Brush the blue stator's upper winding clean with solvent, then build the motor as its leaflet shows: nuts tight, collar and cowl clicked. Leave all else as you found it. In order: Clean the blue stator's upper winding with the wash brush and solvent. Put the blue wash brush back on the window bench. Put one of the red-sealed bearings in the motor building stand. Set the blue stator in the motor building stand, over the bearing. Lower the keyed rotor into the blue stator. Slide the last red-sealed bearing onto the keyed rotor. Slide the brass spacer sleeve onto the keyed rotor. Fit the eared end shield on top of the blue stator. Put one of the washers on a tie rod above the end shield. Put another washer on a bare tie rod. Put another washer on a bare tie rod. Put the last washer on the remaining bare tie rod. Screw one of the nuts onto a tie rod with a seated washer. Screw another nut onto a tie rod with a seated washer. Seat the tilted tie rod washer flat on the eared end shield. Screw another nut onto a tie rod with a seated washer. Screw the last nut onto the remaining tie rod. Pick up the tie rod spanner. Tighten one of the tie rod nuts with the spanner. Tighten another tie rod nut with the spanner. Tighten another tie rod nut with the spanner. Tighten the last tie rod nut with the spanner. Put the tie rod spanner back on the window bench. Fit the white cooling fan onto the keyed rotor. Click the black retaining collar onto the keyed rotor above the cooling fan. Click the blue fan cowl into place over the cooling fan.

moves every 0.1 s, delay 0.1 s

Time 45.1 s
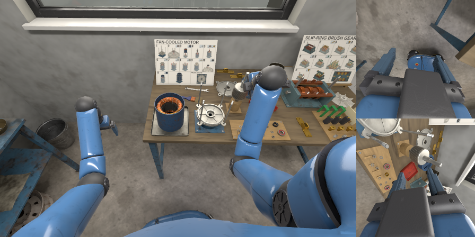C552 R579619379515577562486439578055e560640298 L407675353500600500598500521094e429636279 E487553

B482495482
hold
hold
hold
hold
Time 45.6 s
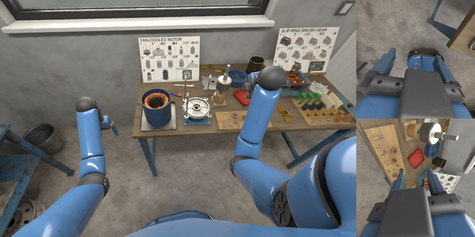C552 R580619379515577562486439578055e560640298 L407676353500600500598500521094e429636279 E487553

hold
hold
hold
hold
hold
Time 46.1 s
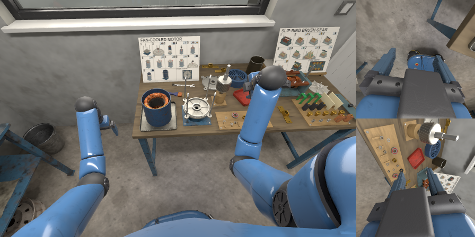C552 R579619379515577562486439578055e560640298 L407675353500600500598500521094e429636279 E487553

hold
R502508503498500501500
R505519507494500502500
R508532512489501503500
R509543516485501504500
